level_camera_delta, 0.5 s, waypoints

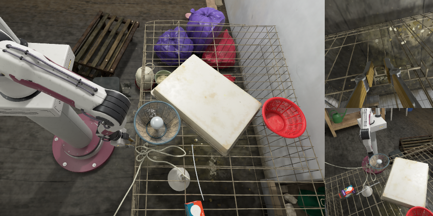R -99 1122 283, 40 92 0, 1 0 100, 25. Camera 1510, 7 90 43, 100 -8 0

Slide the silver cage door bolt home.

R502499520500501499495
